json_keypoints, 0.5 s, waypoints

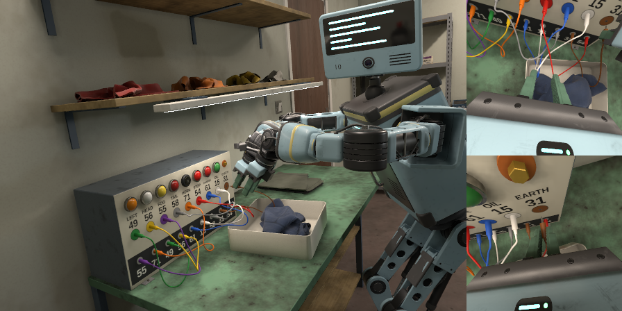R 644 -36 171, 50 -29 -82, -51 -86 -1, 11. L 592 174 211, 48 -29 -83, -52 -86 0, 30. Base. Camera 555 1253 560, 7 -98 -20, -99 -5 -10
{"right": {"points": [584.4, -1.8, 270.0, 651.7, -22.9, 171.6, 636.0, -49.2, 171.3]}, "left": {"points": [534.3, 208.3, 309.6, 579.4, 152.0, 210.5, 605.3, 195.1, 210.6]}, "base": [0.0, 0.0, 0.000]}

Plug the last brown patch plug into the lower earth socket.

{"right": {"points": [594.6, -8.4, 268.2, 659.3, -34.0, 169.9, 649.1, -51.2, 169.7]}, "left": {"points": [534.3, 208.3, 309.6, 579.5, 152.0, 210.5, 605.4, 195.1, 210.5]}, "base": [0.2, -0.1, 0.000]}
